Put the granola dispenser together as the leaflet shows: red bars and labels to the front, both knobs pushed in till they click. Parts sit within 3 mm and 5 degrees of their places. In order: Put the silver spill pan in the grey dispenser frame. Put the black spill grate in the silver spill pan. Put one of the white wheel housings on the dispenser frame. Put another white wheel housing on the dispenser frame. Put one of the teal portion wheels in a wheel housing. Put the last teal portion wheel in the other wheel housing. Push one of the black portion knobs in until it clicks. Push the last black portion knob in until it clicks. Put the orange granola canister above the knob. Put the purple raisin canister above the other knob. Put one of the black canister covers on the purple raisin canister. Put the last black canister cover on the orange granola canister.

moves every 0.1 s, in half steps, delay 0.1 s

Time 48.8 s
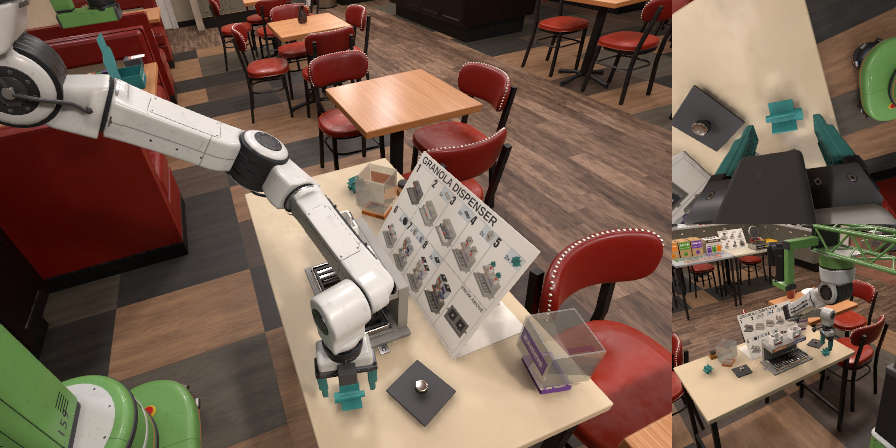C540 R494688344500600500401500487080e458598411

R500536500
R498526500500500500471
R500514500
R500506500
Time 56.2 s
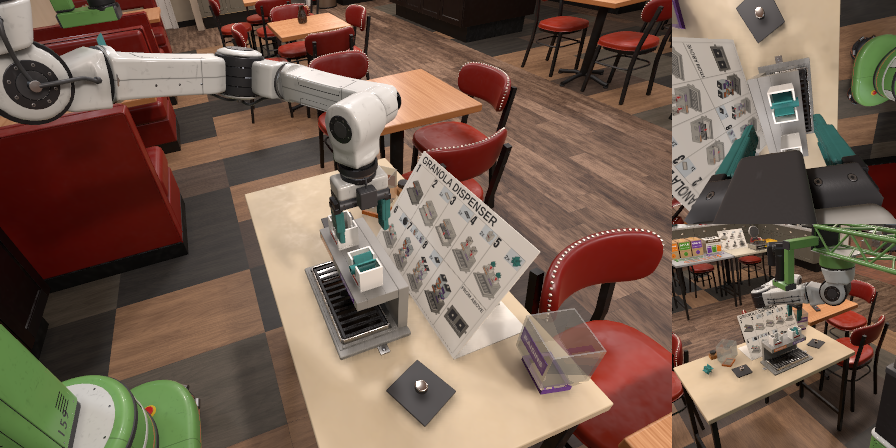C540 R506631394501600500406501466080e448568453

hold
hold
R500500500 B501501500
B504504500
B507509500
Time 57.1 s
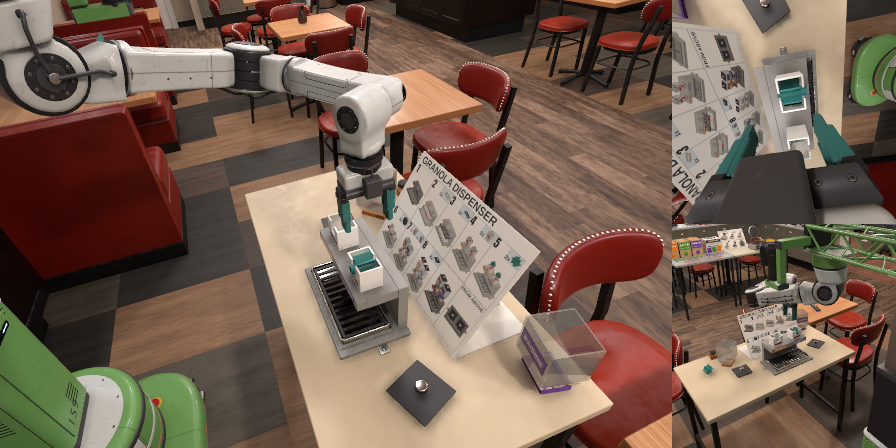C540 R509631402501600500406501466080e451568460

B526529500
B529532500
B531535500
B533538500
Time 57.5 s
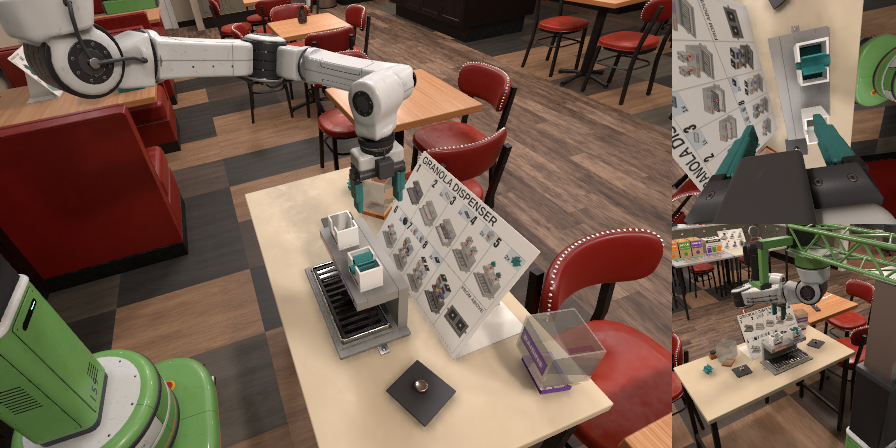C540 R516631419501600500406501466080e457568476

B535540500
B537541500
B538542500
B537543500
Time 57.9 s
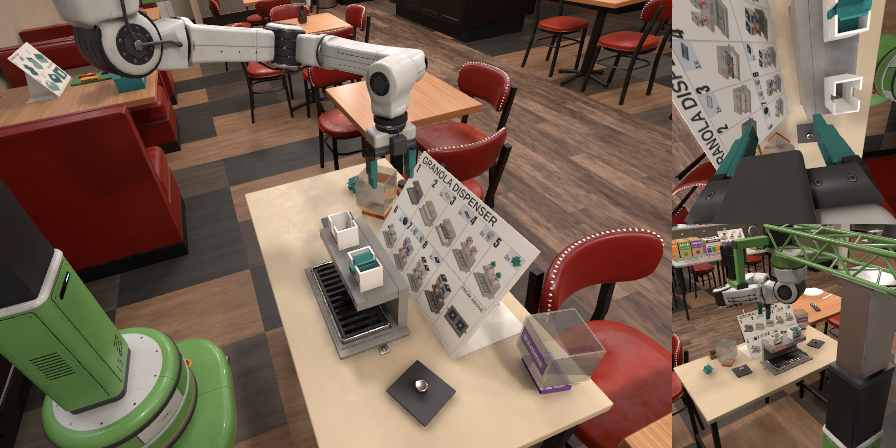C540 R525631440501600500406501466080e466568497

B537543501
B537542501
B536540500
B535539500
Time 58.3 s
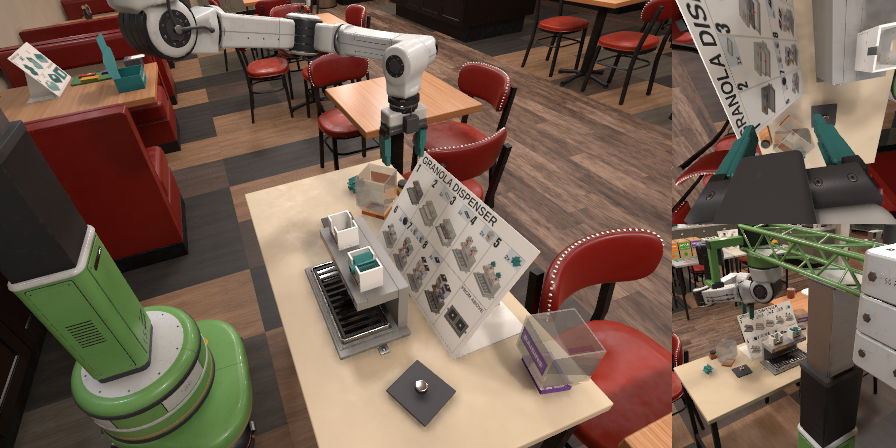C540 R535631463501600500406501466080e476568520

B533537500
B530534500
B527531500
B524528500
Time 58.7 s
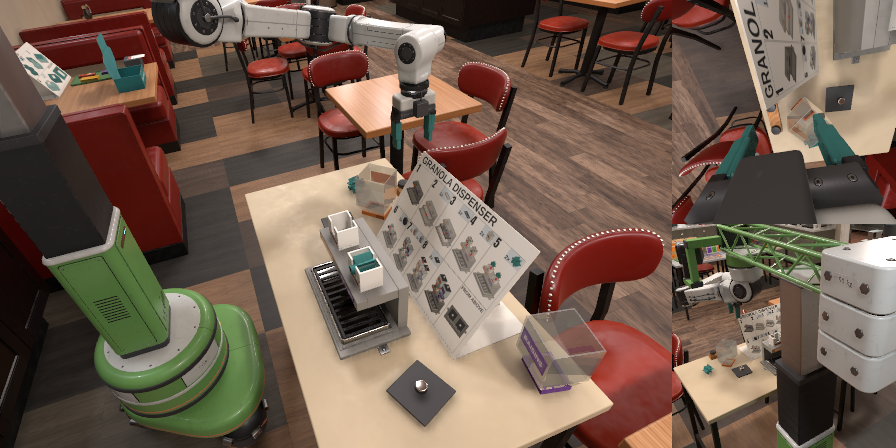C540 R543631482501600500406501466080e484568540

B522525500
B518520500
B514516500
B510511500
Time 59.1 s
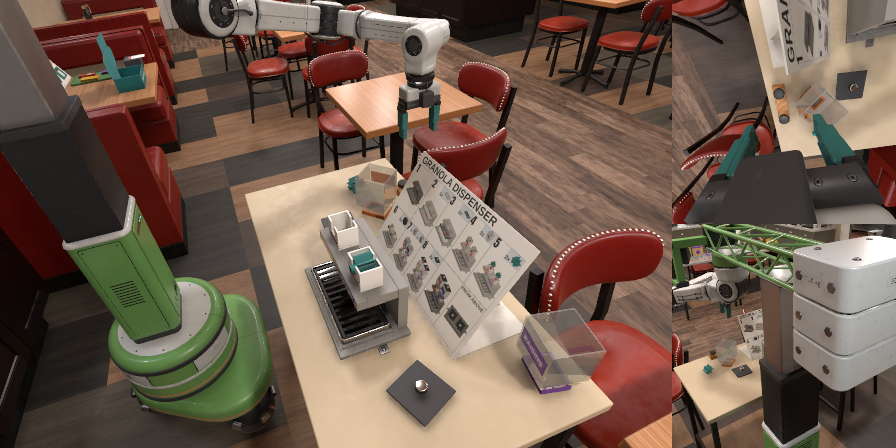C540 R548631495501600500406501466080e490568553

B506507500
hold
hold
hold
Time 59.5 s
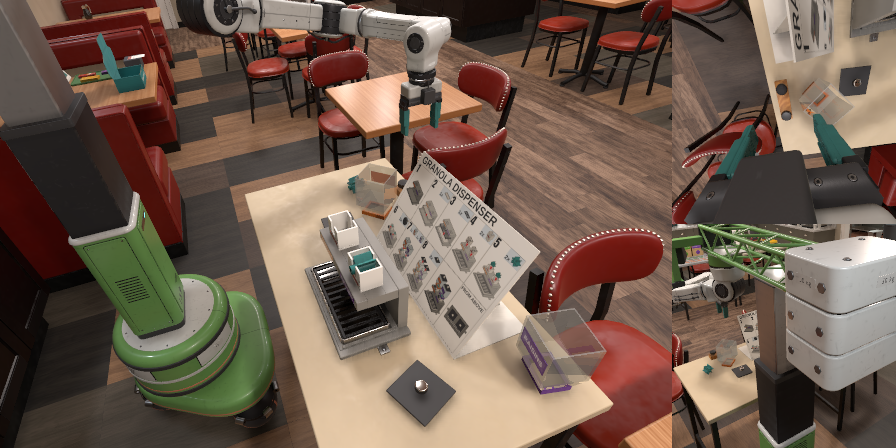C540 R550631498501600500406501466080e492568557

hold
R484510512500498500500
R465522525500496500500
R451534538500494500500
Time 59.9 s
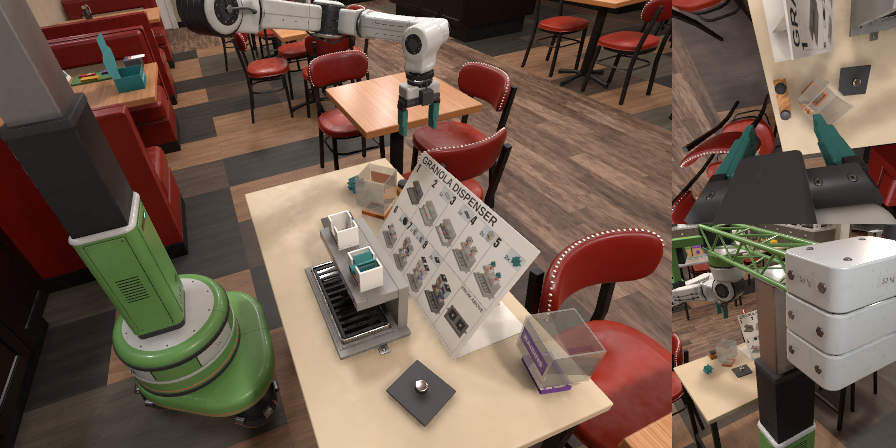C540 R548632499501600500406501465080e491568558

R442540543500492500500
R433548548500490500500
R428554553500490502500e424522540
R428558553500490502500e421524535
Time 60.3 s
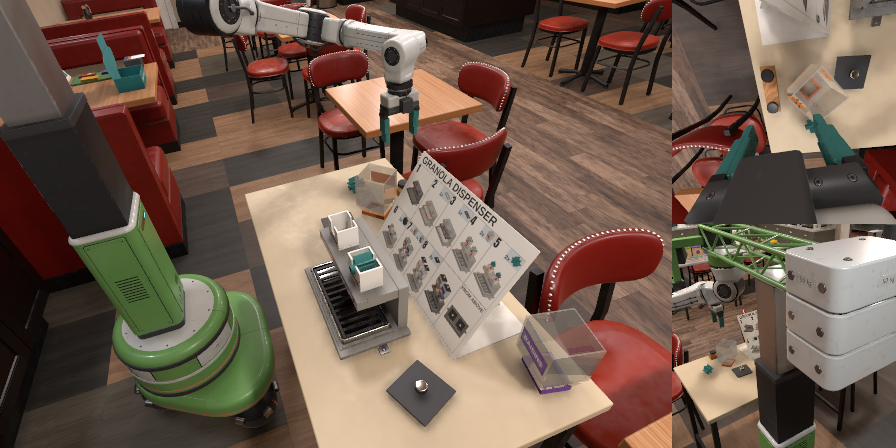C540 R535641508501600500409501459080e478574565

R430558553500490500500e418526531
R431562551500490500500
R433566550502492502500
R440572545502492502500
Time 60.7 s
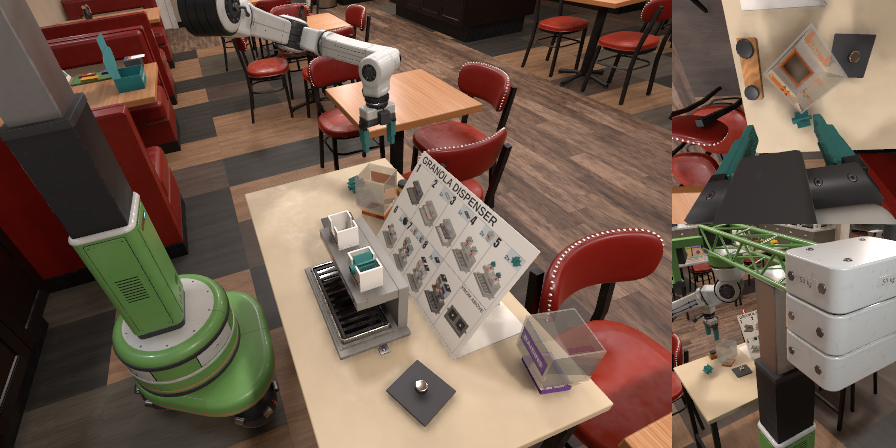C540 R521654520501600500412500453080e461579572

R445578539500492500500
R451582536500494500500
R456580531500494500500
R465570527
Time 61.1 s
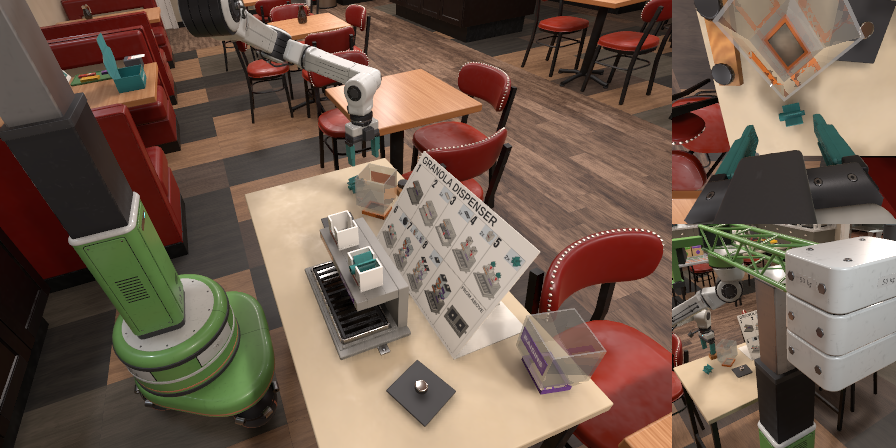C540 R510671528500600500414500449080e446586573

R470556523500496500500
R477544518
R482534513500498500500e488506496
R489520506
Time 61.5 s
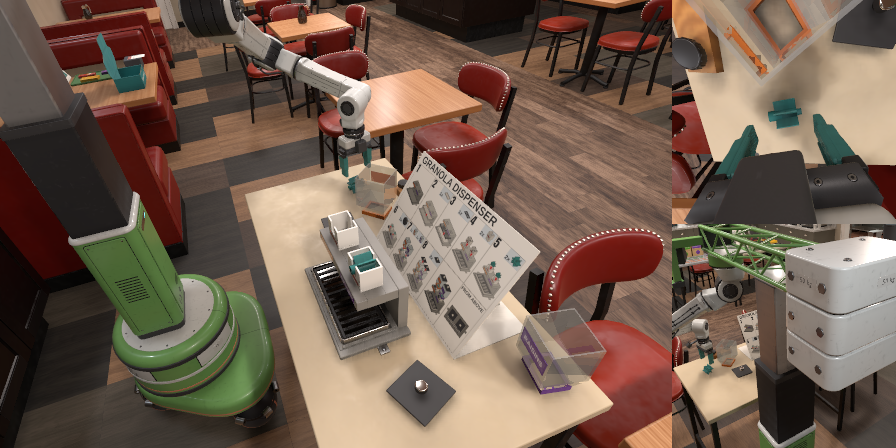C540 R504682532500600500416500446080e439591572

R495506503502498500500
hold
hold
hold
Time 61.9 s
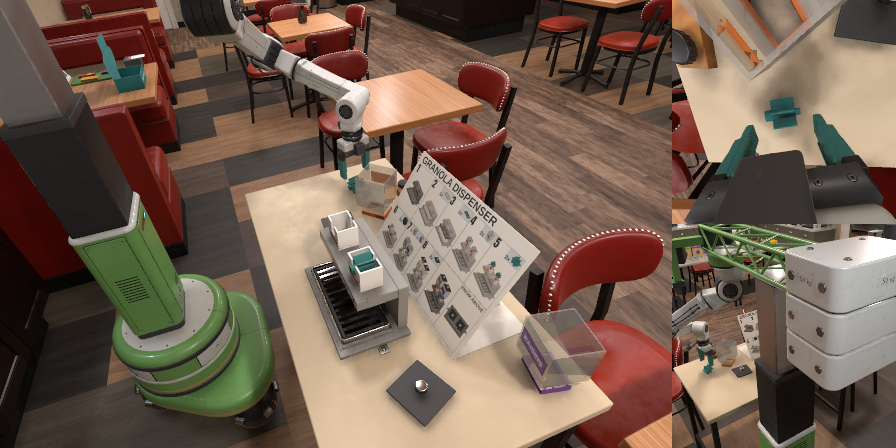C540 R503684533500600500416500445080e439591572

hold
hold
R502500502
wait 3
R500520498498500500500
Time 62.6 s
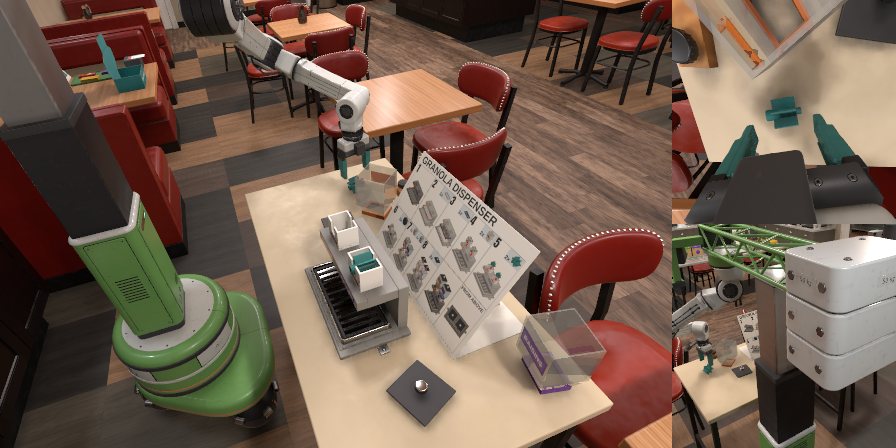C540 R503684533500600500416500446080e439591572

R500542498
R500552498
R500548498
R500538500
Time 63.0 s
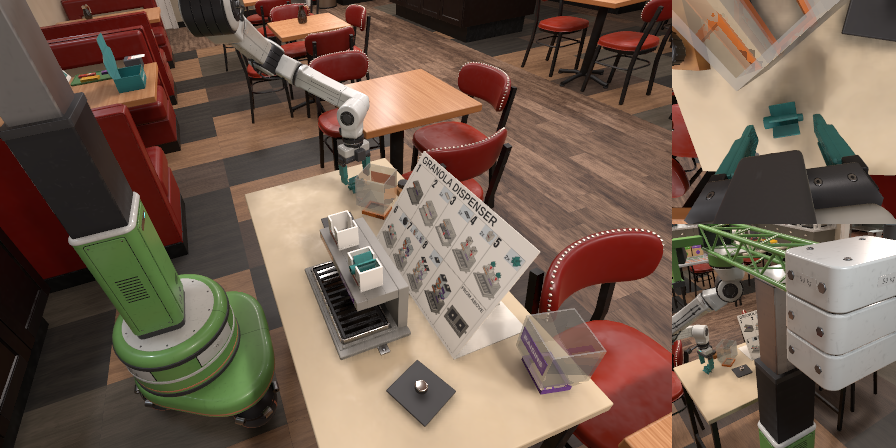C540 R503691533500600499416500446080e439594570

R500526500500500500471
R500514500
R500508498
hold
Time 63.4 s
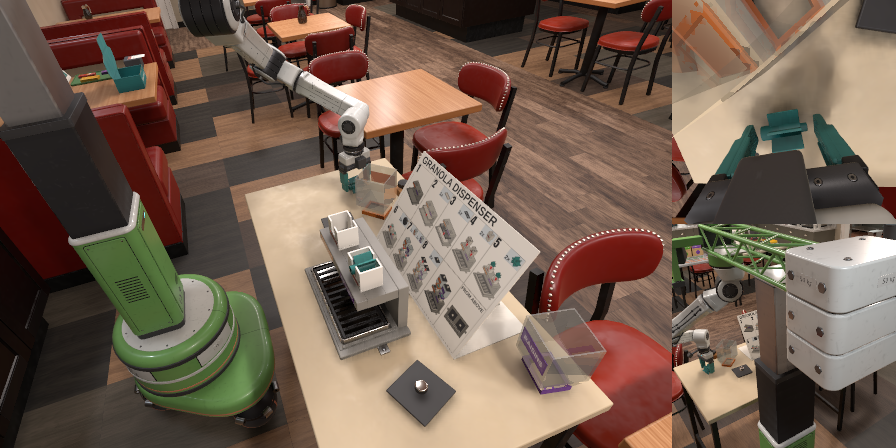C540 R504697533500600499416500446077e440597567

hold
hold
hold
hold
R498474498500502500500
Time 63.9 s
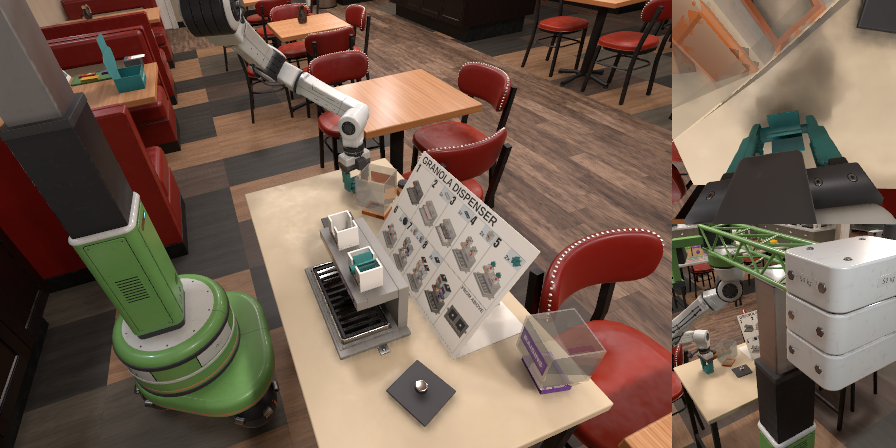C540 R504697533500600499416500446061e440598567

R499446496500504500500
R498420488500514500500
R498404475500522500500
R498390465500532500500
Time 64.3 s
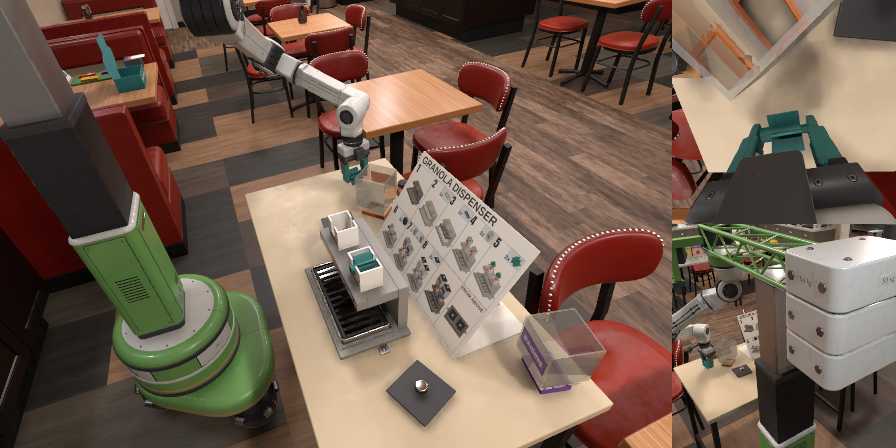C540 R503685531500600500413500451061e439593571

R497384457500538502500
R495390446500548502500
R494402438500556502500
R494428428500566500500
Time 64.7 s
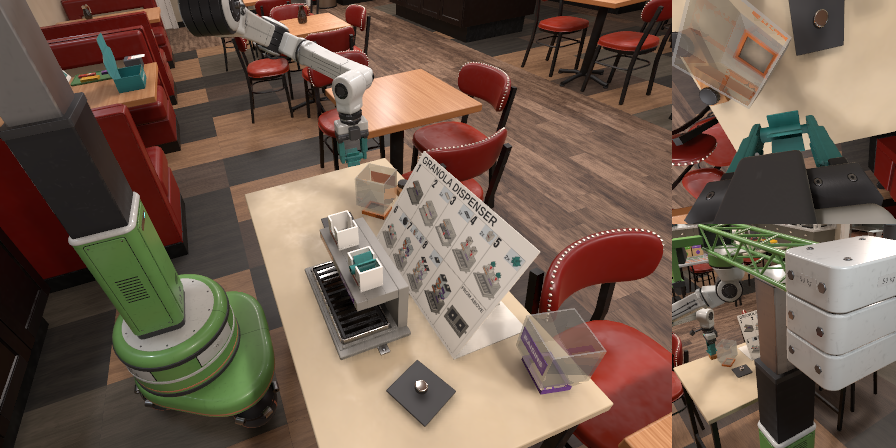C540 R502662521500600500402500479061e444581576

R493452420500572500500
R494470416500574502500
R493478418500574502500e591476475
R493482418498576500500
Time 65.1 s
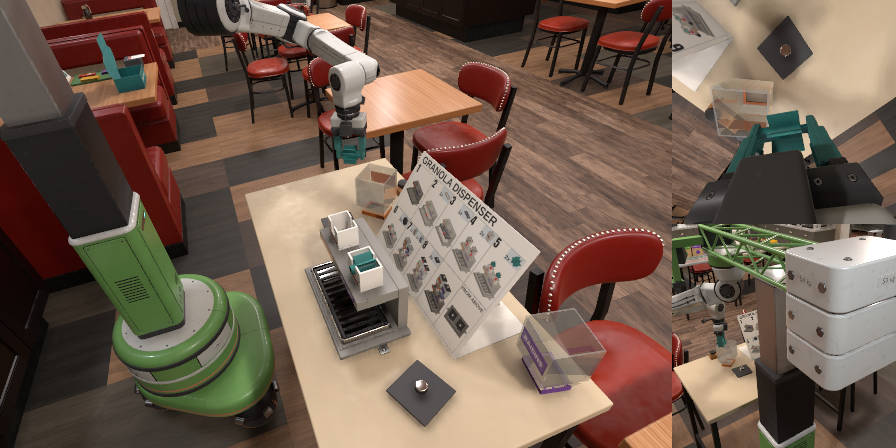C540 R501653505499600500405499530061e460573575

R491482419498576500500
R491480417498574500500
R493480418500574500500
R493480418500574500500
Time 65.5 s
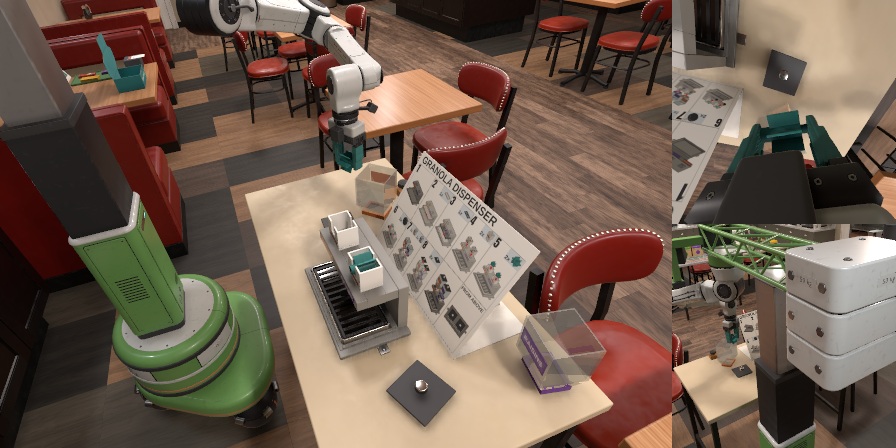C540 R499649488499600500434500575061e478569567

R493482418500574500500
R493482418498574500500
R493480418498574500500
R493480420500574500500
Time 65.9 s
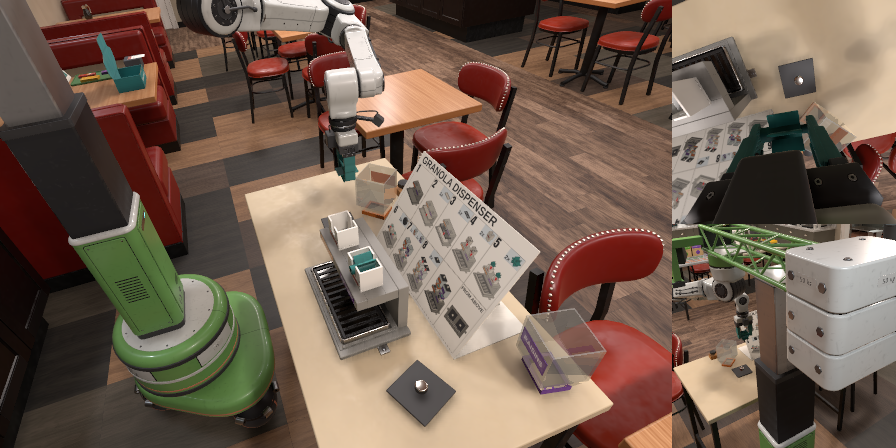C540 R498645471499600500483500598061e496566553

R493480420500574500500
R491482417500574500500
R491482417498574500500
R493484418498576500500
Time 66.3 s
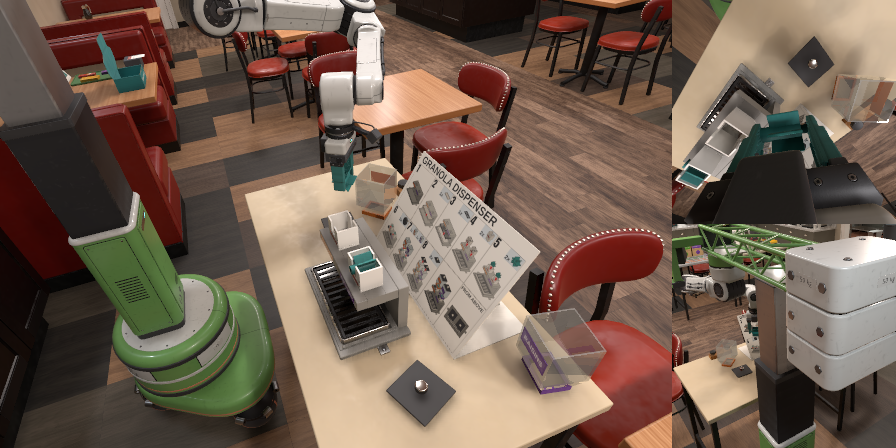C540 R496641454499600501536500593061e509563535

R493488420498574500500
R495494422500572500500e534480408
R494496426500568500500
R494500436500558500500
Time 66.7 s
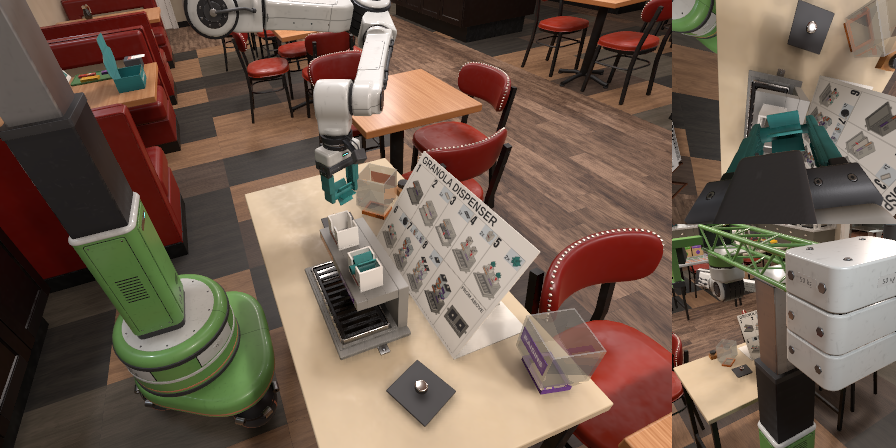C540 R495639437500600501578500562061e518559516

R494506448498546500500
R498520465498532500500
R499530480498520500500
R499522492
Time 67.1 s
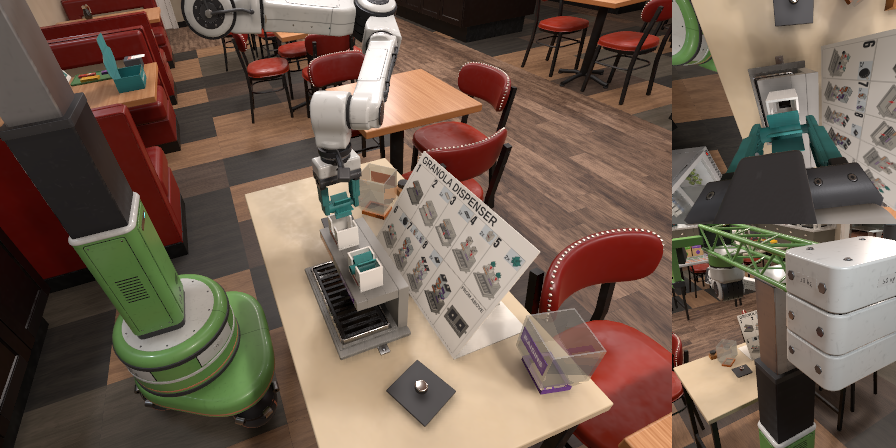C540 R494642428500600500593500536061e520559503

hold
hold
R498504502502500498500
R498508502
R498516502
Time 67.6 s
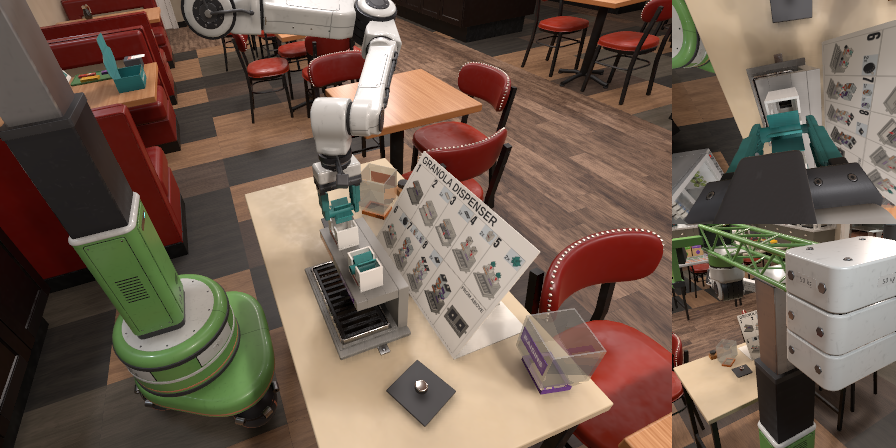C540 R494644427500600500594500534061e520561502

R500524502
R500532500
R500536500
R500538500
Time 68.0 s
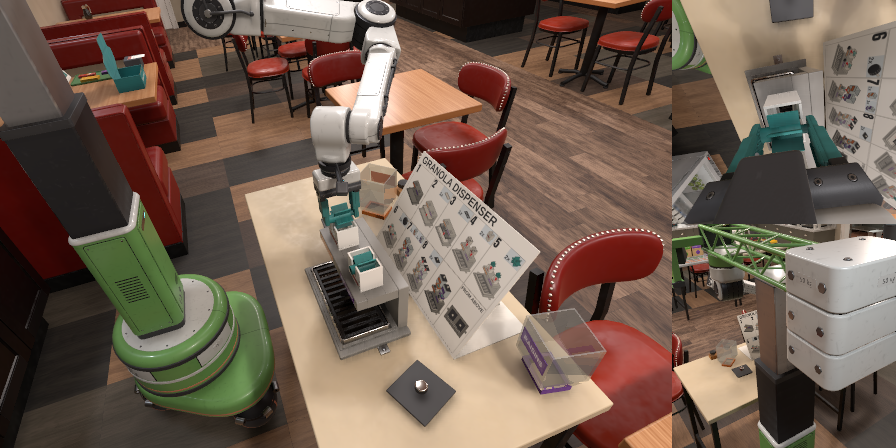C540 R494649428500600501594499534061e519564501

R498536500
R500526500
R498514500
R500506500
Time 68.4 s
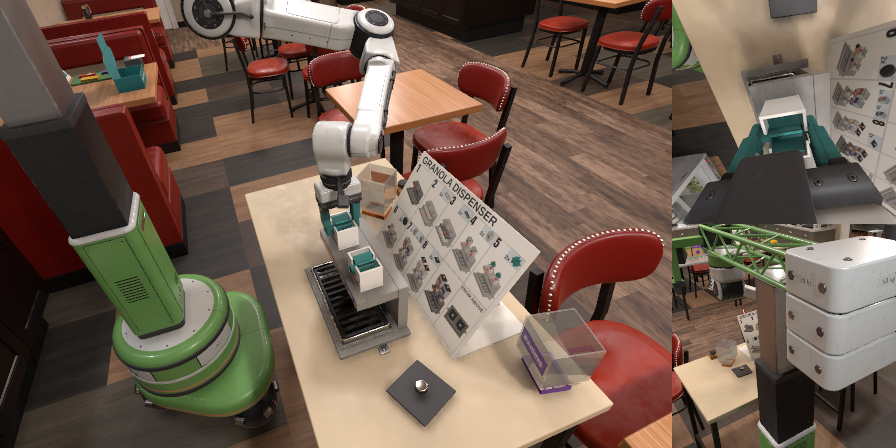C540 R494656428500600501594499534061e518568500

hold
hold
hold
R500500500500500500519
hold
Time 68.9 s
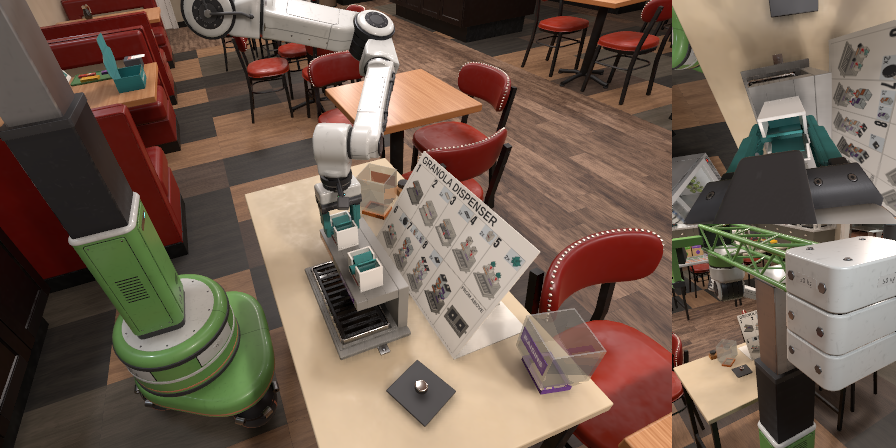C540 R494657428500600500594500534061e518569500

hold
hold
hold
hold
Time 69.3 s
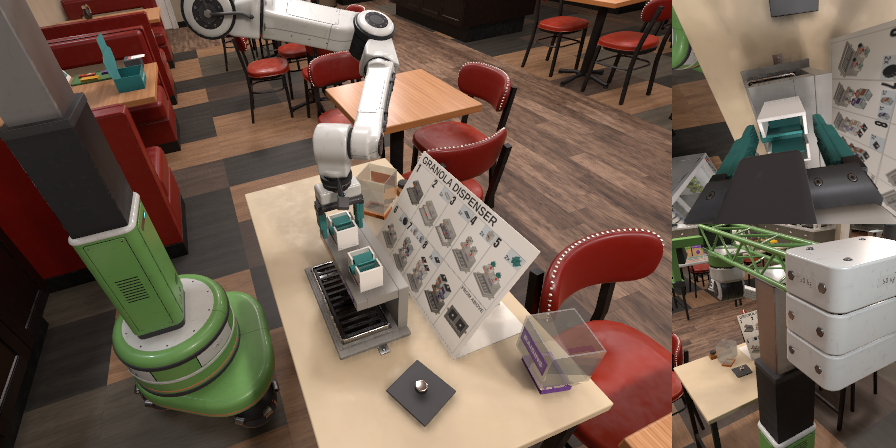C540 R494657428500600500594500534080e518569500

R500486500e505484497
R500462500
R505442507498492500500
R511434520496480497500
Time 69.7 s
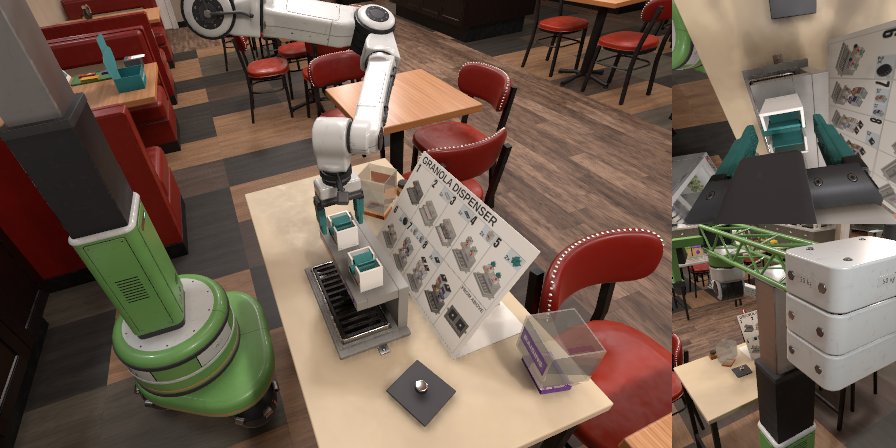C540 R494652428500600500594500534080e519566500

R520446540492462499500
R531472558488444498500
R537496571484432499474
R538506575484428501500
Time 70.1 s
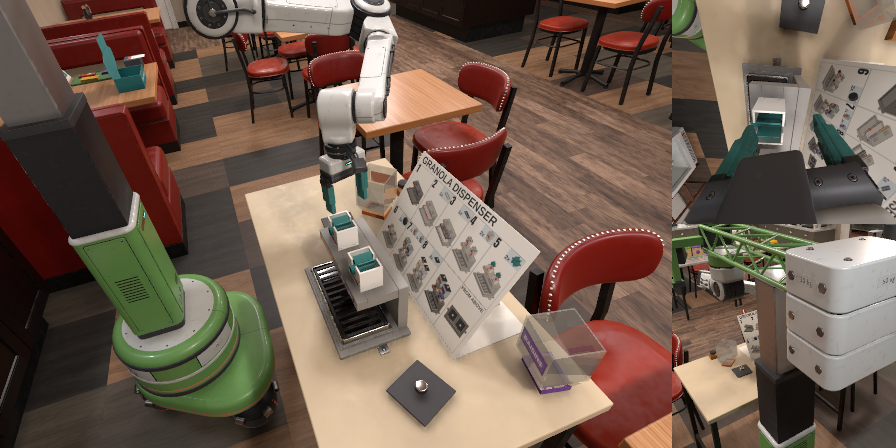C540 R499643437503600494579502562080e518561514

R538508575481428503500
R540510574481430505500
R538512573481430507500e423524609
R538514573481430507500
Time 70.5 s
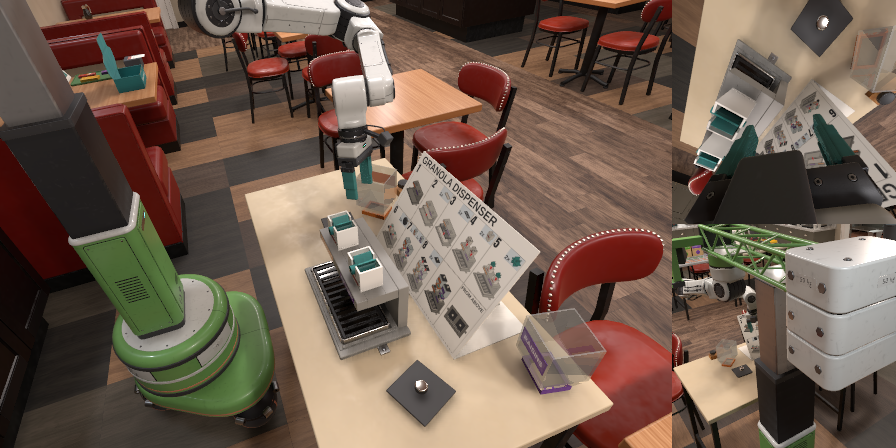C540 R507645452506598483538514592080e506566540

R538514573480430509500
R540514574480432513500
R540512574477432514500
R540512574477432514500
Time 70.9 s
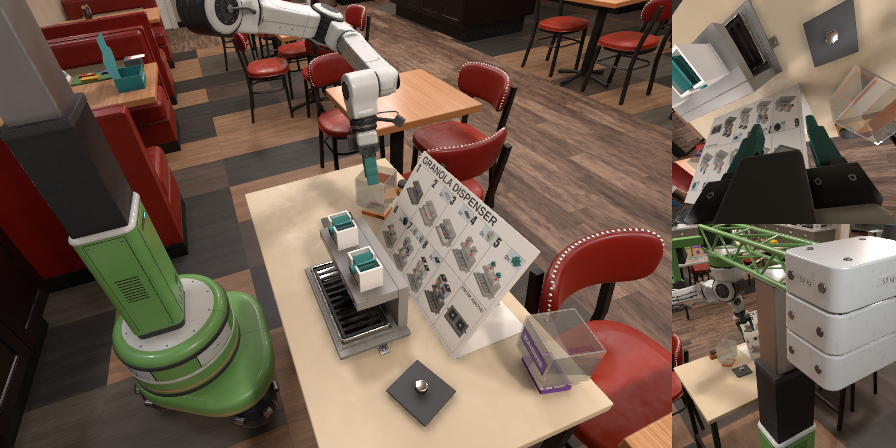C540 R516648468509596472488529595056e488572559

R538512573477432516500
R538514573476434520500
R538512575476434522500
R540512574476436522500
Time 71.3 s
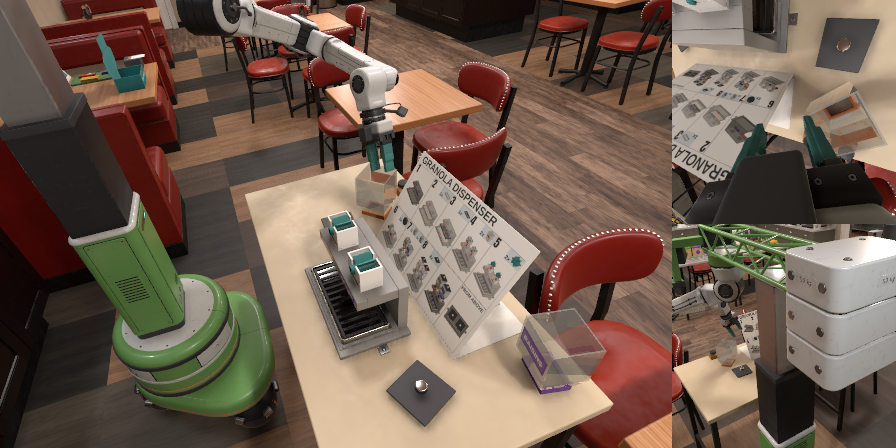C540 R524651483513591462441538571054e468579569

R540512574474436524500
R538514573473436526500e449530504
R538512575473438528500e460526499
R538512573473440530500e470526495
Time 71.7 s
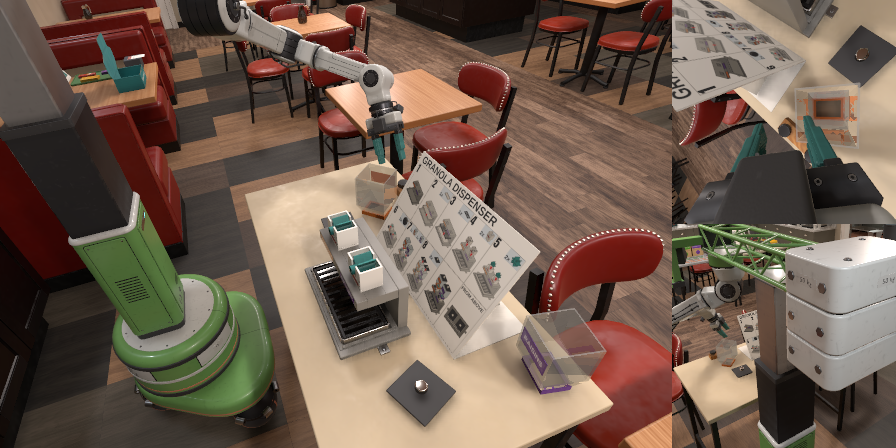C540 R532654498517586452410534529054e455586571

R540518574472440532500e480528488
R538528573472442532500e489532482
R534550564475450528500e498538475
R525580547482464521500e508546467
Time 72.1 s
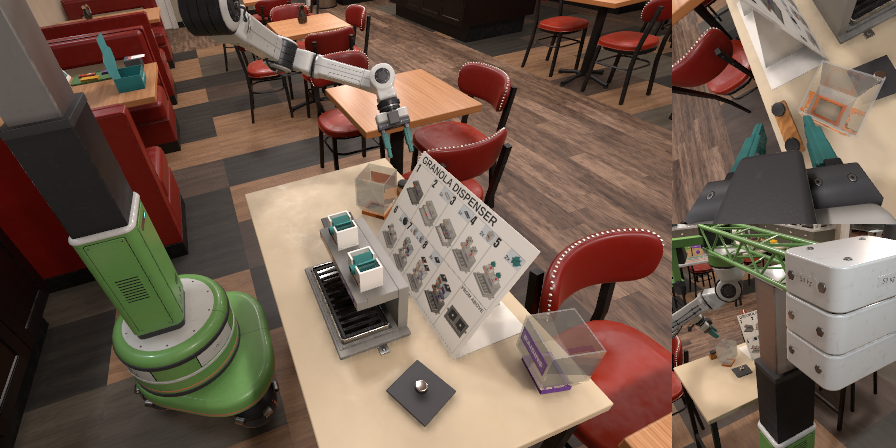C540 R540658514520580443402513484054e451592569

R514594527489478514500e514548462
R508586513495488507500e514540464
R505568509497492504500
R503552507
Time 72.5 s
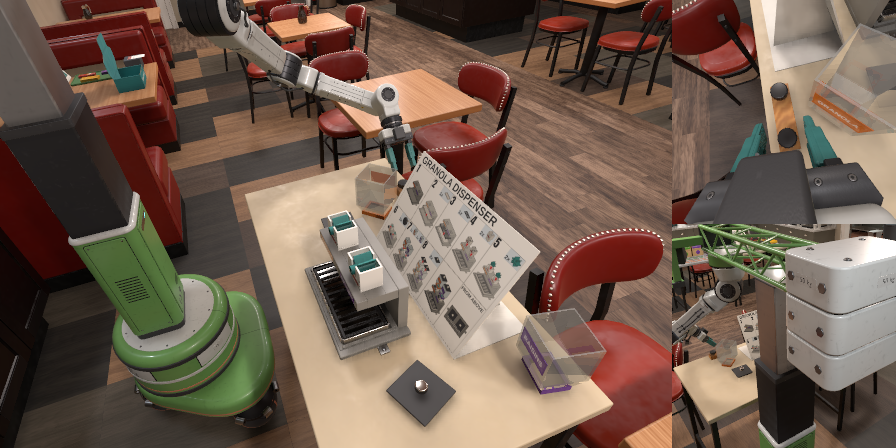C540 R543676519521577439405501469054e453601561

R501536504500498502500
hold
hold
hold
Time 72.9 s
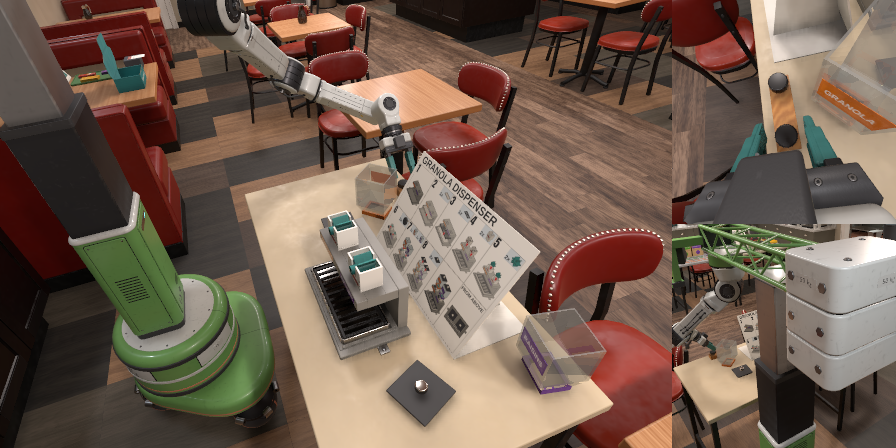C540 R544682520521577439406500467054e455605557

R500500500
R500504500
R502522498
R502540498
R502542498
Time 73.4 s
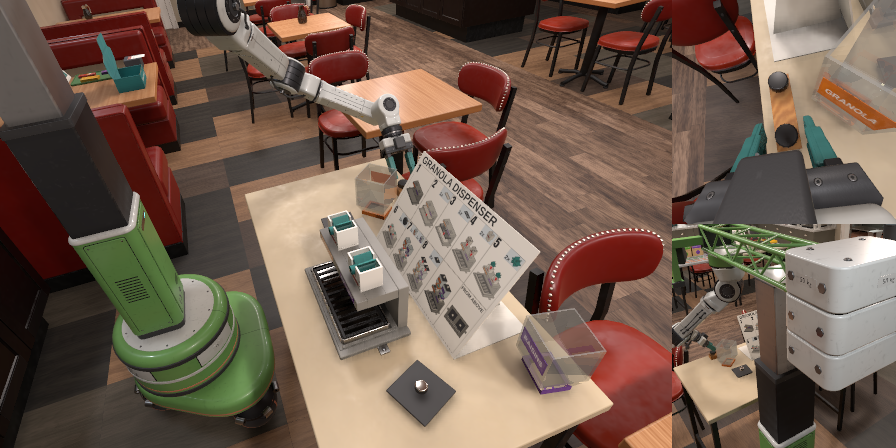C540 R544684520521577439406500467054e456606556

R500534500500498500471
R500520500
R500510498
hold
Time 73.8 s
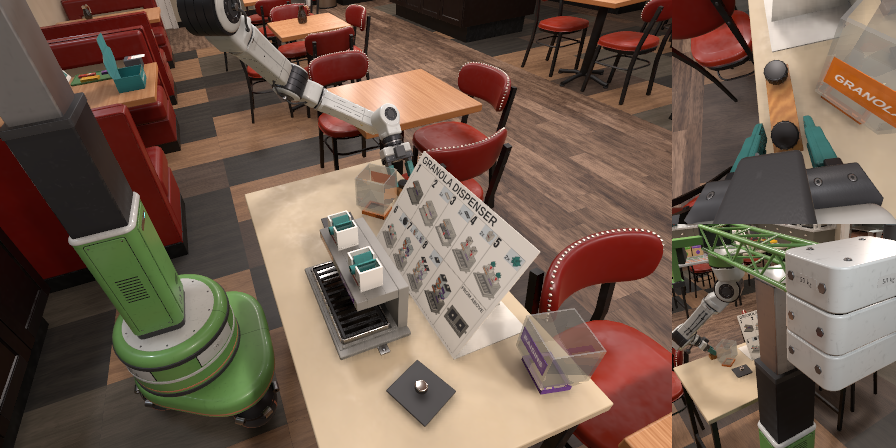C540 R544691520521577439406500467054e458609552

hold
hold
hold
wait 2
R500482500
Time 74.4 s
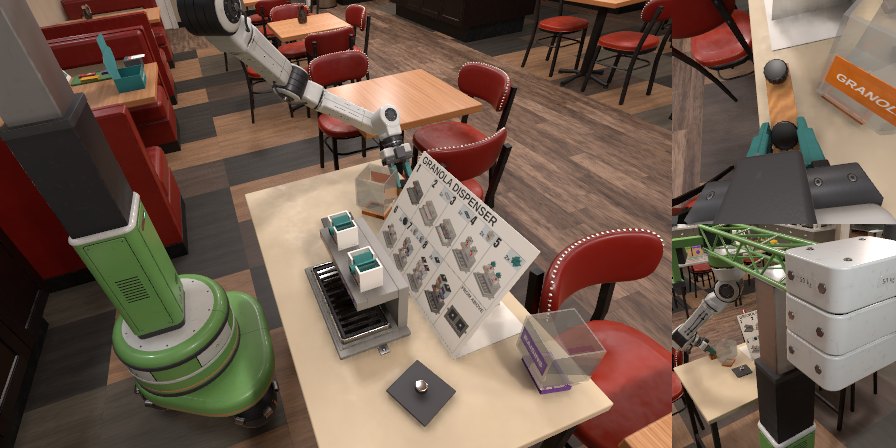C540 R544692520521577439406500466036e458609552

R500464500e490482523
R498452502e487476530
R498448498e485476528
R495434493500500498500e479476531
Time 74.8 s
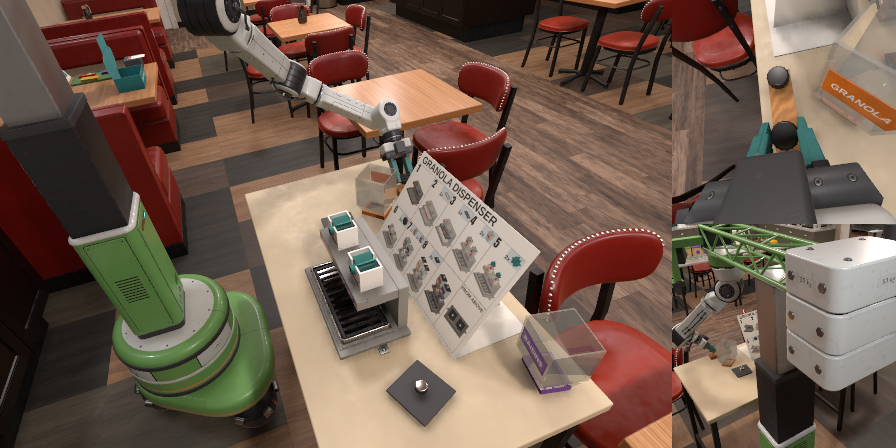C540 R544686520522577440406500466036e456606556

R492420485501502496500e472470536
R488406476501502492500e465466541
R484398465504500488500e463462540
R478400452505500485500e457464537
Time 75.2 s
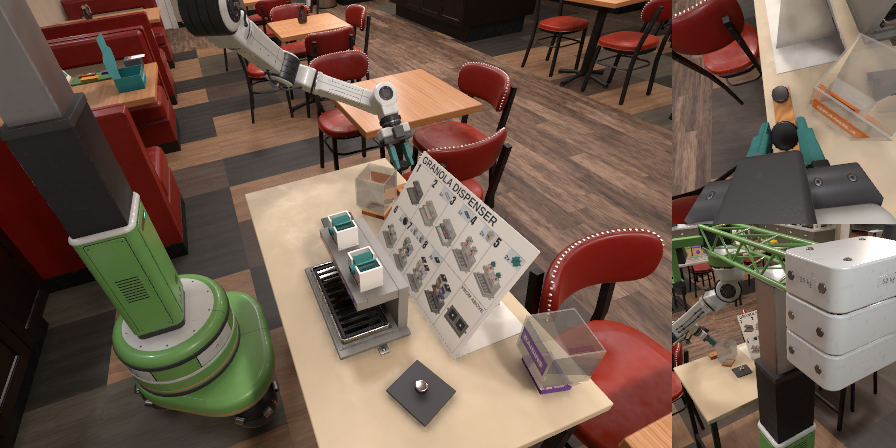C540 R543670517524577441406503467036e451600563

R471410440505500483500
R464432425508502479500
R458450412509502473500
R455466403509500471500
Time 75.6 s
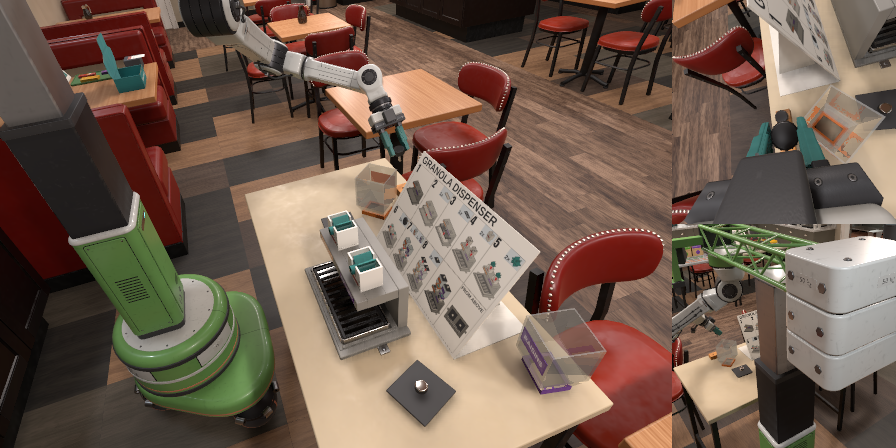C540 R537652505534576445407517467036e442594570

R454474401509500471500
R452478399511500471500
R452478401511500471500
R454478401511500469500e459572442
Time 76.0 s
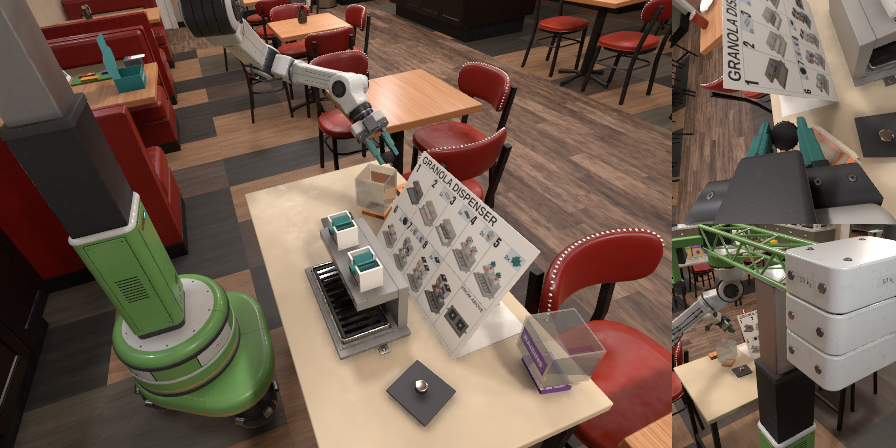C540 R527646485549571450413538469036e435598568

R456478401511500469500e457578430
R456478399513500470500e460574424
R454480401513500470500e466566423
R454480401511500469500e470558424
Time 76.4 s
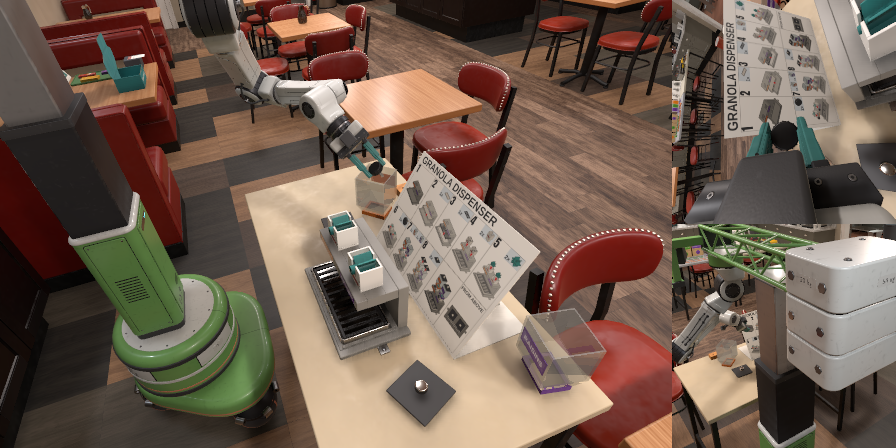C540 R517641464564562455424559473036e427613555

R456480401511500469500e481550430
R462482411511500471500e505534446
R466484421510500475500e538522466
R467488428510500477500e577514478
